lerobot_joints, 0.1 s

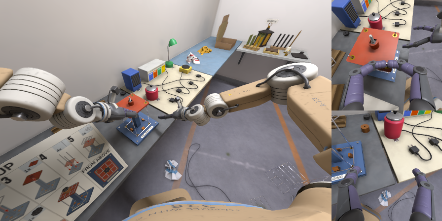R joints 91 34 -123 108 -12 -44 -153, 529 -146 81, 73 29 -61, 37 -93 0, 126, tips 0 -72 146, 0 71 147. L joints 116 21 -114 121 -44 -30 -121, 463 57 203, 61 -40 -69, -56 -83 -2, 0, tips 0 8 129, 0 -7 129. Torso joints 486. Base. Camera 102 -19 556, 68 -16 -72, -23 -97 0
{"right_j1.pos": 91.4, "right_j2.pos": 33.6, "right_j3.pos": -123.1, "right_j4.pos": 107.7, "right_j5.pos": -12.4, "right_j6.pos": -44.1, "right_j7.pos": -152.9, "right_grip.pos": 100, "right_thumb_x.pos": 0.0, "right_thumb_y.pos": -71.6, "right_thumb_z.pos": 146.3, "right_index_x.pos": 0.0, "right_index_y.pos": 70.9, "right_index_z.pos": 147.0, "left_j1.pos": 116.1, "left_j2.pos": 21.4, "left_j3.pos": -114.3, "left_j4.pos": 121.2, "left_j5.pos": -44.4, "left_j6.pos": -29.7, "left_j7.pos": -120.7, "left_grip.pos": 0, "left_thumb_x.pos": 0.0, "left_thumb_y.pos": 8.5, "left_thumb_z.pos": 129.0, "left_index_x.pos": 0.0, "left_index_y.pos": -7.2, "left_index_z.pos": 129.5, "t1.pos": 485.5, "forward.pos": 0.0, "left.pos": 0.0, "turn_left.pos": 0.0}

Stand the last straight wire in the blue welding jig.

{"right_j1.pos": 91.4, "right_j2.pos": 33.6, "right_j3.pos": -123.1, "right_j4.pos": 107.7, "right_j5.pos": -12.4, "right_j6.pos": -44.1, "right_j7.pos": -152.9, "right_grip.pos": 100, "right_thumb_x.pos": 0.0, "right_thumb_y.pos": -72.5, "right_thumb_z.pos": 146.3, "right_index_x.pos": 0.0, "right_index_y.pos": 70.6, "right_index_z.pos": 147.1, "left_j1.pos": 115.1, "left_j2.pos": 21.4, "left_j3.pos": -114.7, "left_j4.pos": 121.2, "left_j5.pos": -43.9, "left_j6.pos": -30.7, "left_j7.pos": -121.3, "left_grip.pos": 0, "left_thumb_x.pos": 0.0, "left_thumb_y.pos": 5.4, "left_thumb_z.pos": 127.0, "left_index_x.pos": 0.0, "left_index_y.pos": -1.7, "left_index_z.pos": 126.7, "t1.pos": 485.6, "forward.pos": 0.0, "left.pos": 0.0, "turn_left.pos": 0.0}
